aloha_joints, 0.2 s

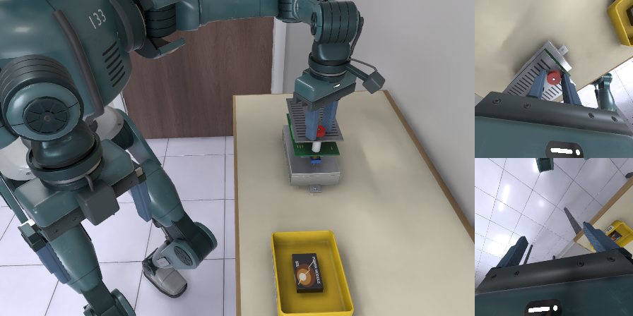R joints 109 42 -92 114 -73 93 -108, 391 -144 946, 0 0 -100, 0 100 0, 110. L joints 82 61 -72 108 90 -102 -146, 434 292 889, 0 0 -100, -21 -98 0, 32. Torso joints 278. Base. Camera 710 -232 1325, -52 54 -66, 74 67 -3
[1.428, 1.062, -1.249, 1.884, 1.567, -1.779, -2.547, 0.29, 1.895, 0.740, -1.611, 1.993, -1.279, 1.632, -1.885, 1.00, 0.278, 0.000, 0.000, 0.000]

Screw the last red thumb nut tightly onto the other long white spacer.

[1.417, 1.061, -1.235, 1.885, 1.562, -1.783, -2.084, 0.36, 1.894, 0.741, -1.612, 1.994, -1.280, 1.631, -1.885, 1.00, 0.278, 0.000, 0.000, 0.000]
